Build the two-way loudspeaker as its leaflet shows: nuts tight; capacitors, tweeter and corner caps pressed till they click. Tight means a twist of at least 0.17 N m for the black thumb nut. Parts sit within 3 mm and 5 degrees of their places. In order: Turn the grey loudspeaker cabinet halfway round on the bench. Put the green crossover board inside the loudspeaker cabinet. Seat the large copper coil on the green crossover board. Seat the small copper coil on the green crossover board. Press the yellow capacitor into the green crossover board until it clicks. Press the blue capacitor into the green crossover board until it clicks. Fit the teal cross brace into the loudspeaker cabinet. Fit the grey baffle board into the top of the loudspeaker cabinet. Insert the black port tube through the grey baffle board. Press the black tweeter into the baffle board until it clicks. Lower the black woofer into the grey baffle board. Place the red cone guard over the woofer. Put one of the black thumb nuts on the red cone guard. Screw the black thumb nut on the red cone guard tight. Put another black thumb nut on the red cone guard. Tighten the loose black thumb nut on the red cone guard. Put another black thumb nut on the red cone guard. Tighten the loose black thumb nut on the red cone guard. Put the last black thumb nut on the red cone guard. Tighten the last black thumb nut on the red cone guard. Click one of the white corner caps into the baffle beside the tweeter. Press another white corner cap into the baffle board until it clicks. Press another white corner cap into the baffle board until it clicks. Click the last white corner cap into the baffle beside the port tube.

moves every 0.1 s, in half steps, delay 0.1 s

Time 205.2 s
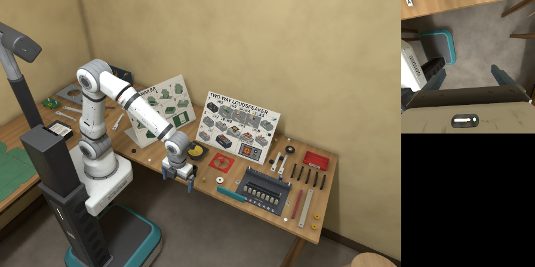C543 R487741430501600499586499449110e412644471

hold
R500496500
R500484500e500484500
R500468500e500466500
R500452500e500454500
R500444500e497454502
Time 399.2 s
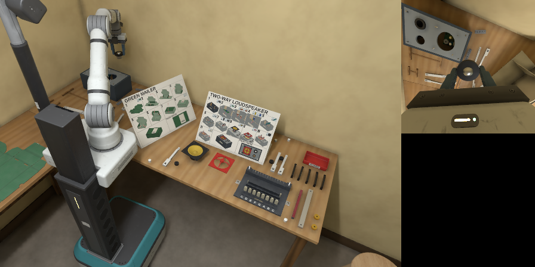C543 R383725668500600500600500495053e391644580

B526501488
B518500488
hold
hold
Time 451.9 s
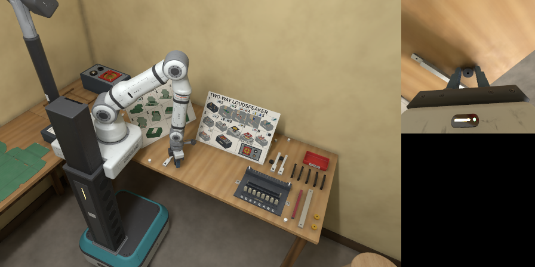C543 R481805512500600500532499405025e480653512

hold
hold
hold
R500494500
R500486500
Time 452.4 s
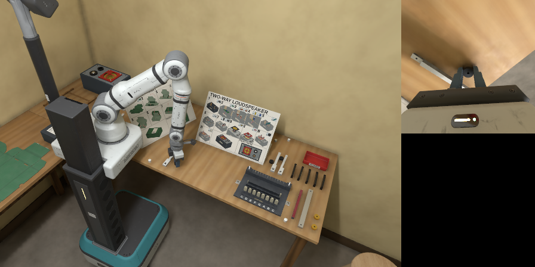C543 R481805512500600500532499405024e480653512

R500470500
R500450500
R498426501
R498404501
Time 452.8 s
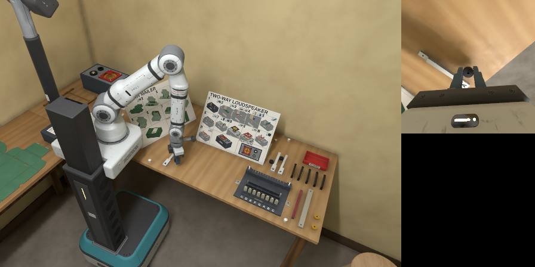C543 R481795512501600500532500405024e472644512

R495394514500496500500
R488396531500492500500
R481404551501488502500
R474412566501486502500
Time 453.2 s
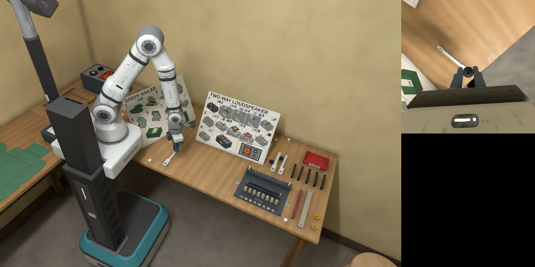C543 R479774518501600500537500407024e450627517

R470418574501484502500
R468426581500484500500
R467432586500482500500
R463436589501480502500
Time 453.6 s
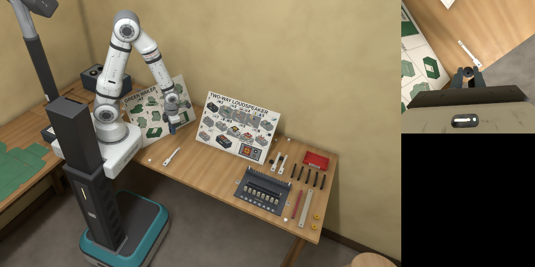C543 R472758534501600499548499412024e428618523

R463440592501480502500
R463442592501480502500
R461446593501478502500
R457450594501476502500
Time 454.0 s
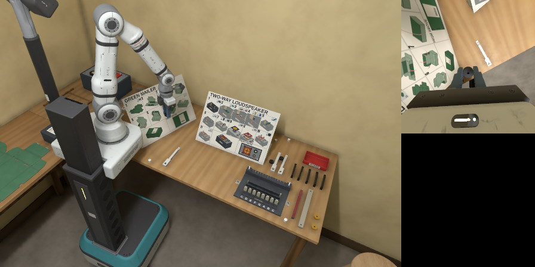C543 R464746552501600499560499420024e414615523

R453454594501474502500
R448456595503474500500
R445462595503472500500
R440468594501470502500
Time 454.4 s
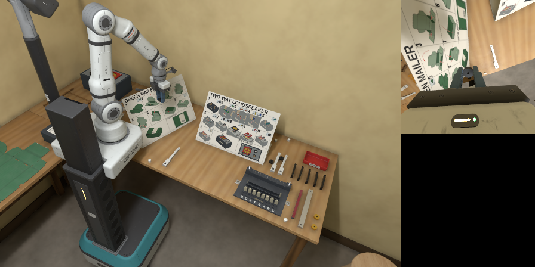C543 R453737571501600500574499433024e407614522

R435472595501468502500
R431478592501466502500
R426486589501464502500
R425494587501464502500
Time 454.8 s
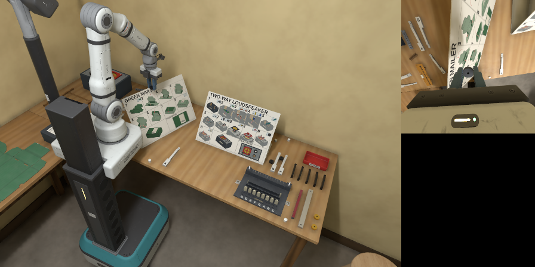C543 R439732589501600500588499452024e406614526

R423500588501464502500
R423504588501464502500
R423510588501466502500
R423516588501468502500
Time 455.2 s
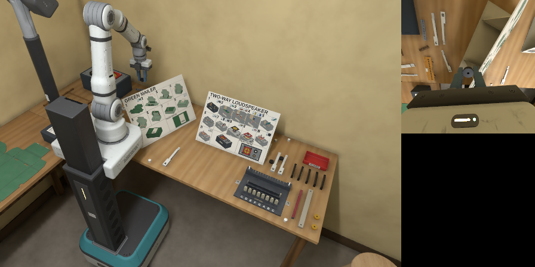C543 R423732607501600500597499475024e405616536

R425520590501468502500
R426522592501468502500
R427524590501470502500
R427526590501470502500
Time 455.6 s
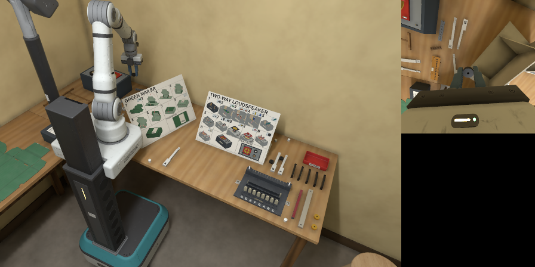C543 R408735625501600500600499497024e402620551

R427528590501470502500
R429530589501472502500
R430532591501472502500
R432534590501472502500
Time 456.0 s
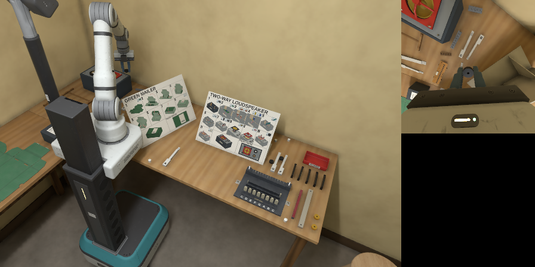C543 R393741643500600500599500517024e397628567

R432534590501474502500
R431534588500474500500
R432534587500474500500
R432536587501474502500
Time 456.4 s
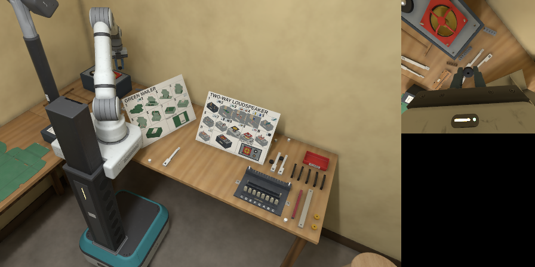C543 R378748661500600499593500535024e390641583

R433536588503474500500
R433534588503474500500
R432534587501474502500
R432534587501474502500
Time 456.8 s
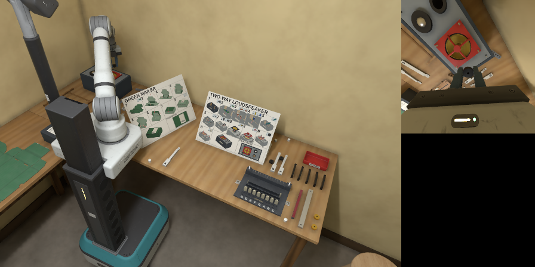C543 R364755679500600500585500552024e382658596

R436532582501476502500
R444530573500480500500
R457522556500484500500
R473516537503488500500
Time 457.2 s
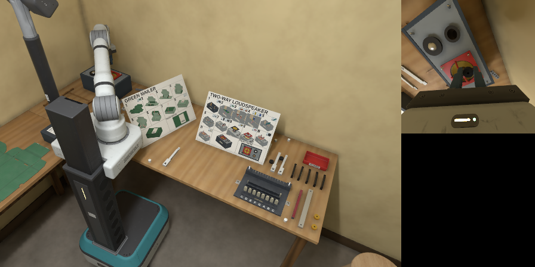C543 R353761693500600499577500564024e376680606

R485506521
hold
R498500501500500500500
hold
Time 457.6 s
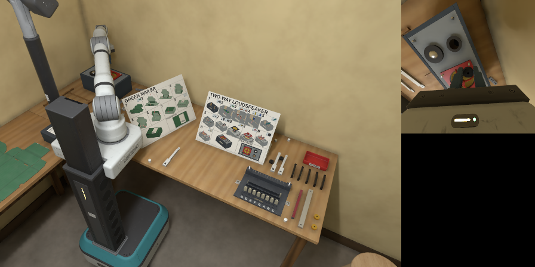C543 R351762696500600500575500566024e375685608

hold
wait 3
R503506500
R504514502
R504520502
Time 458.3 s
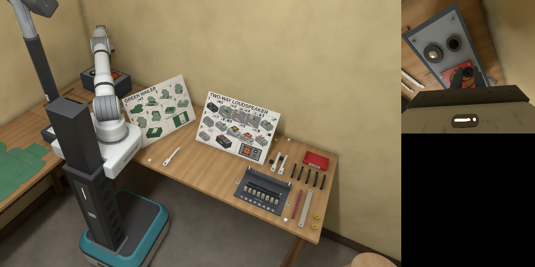C543 R351763696500600500575500566024e375686608

R503522500
R502524499
R500524500
R500522500
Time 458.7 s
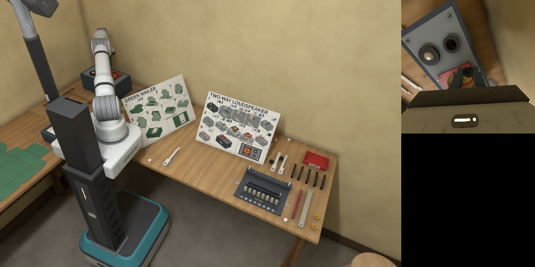C543 R352768696500600500575500566024e375688609

R500516500
R499508498
hold
hold
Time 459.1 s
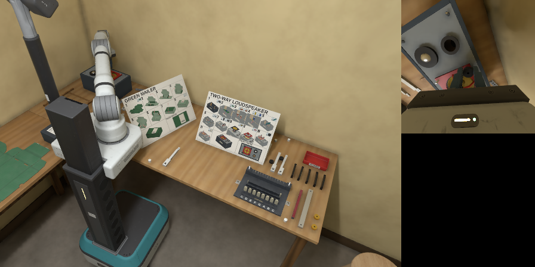C543 R351770696500600500575500566024e375689609

hold
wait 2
R500508500
R502514499
R502514499
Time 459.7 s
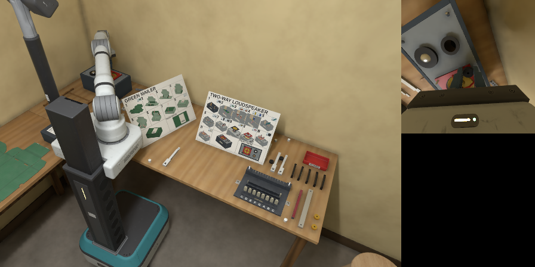C543 R351771696500600500575500566024e375690609

R500506500
R500504500
R500504500500508500500
R500504500500546500500
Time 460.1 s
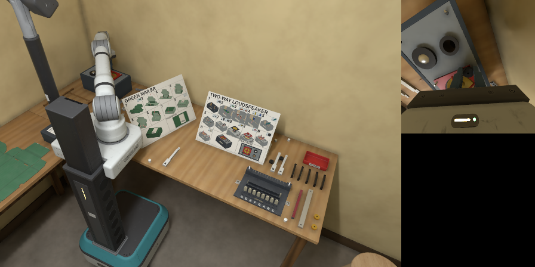C543 R351772696500600500575500566024e375690609

R500504500500588500500
R500504500500612500500
R500504500500618500500
R500504500500620500500
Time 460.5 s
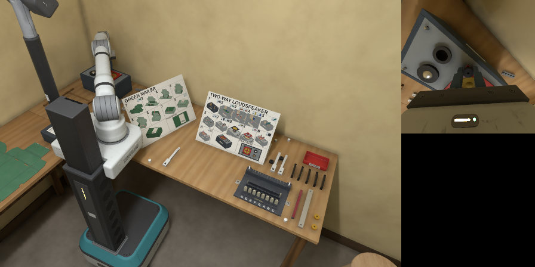C543 R352772696500600500599500512024e375690609

R498504501500620500500
R498504501500620500500
R497504500499620498500
R497504500499618498500
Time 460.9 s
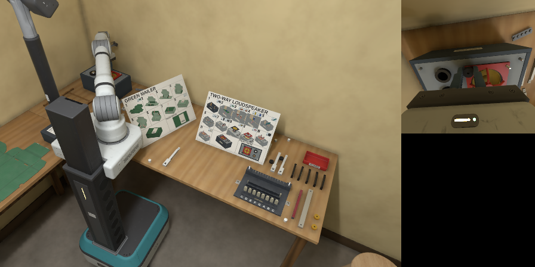C543 R352772696500600500575500434024e375690609

R496504501499618498500
R497504502500620500500
R497504502500620500500
R497504502499618498500
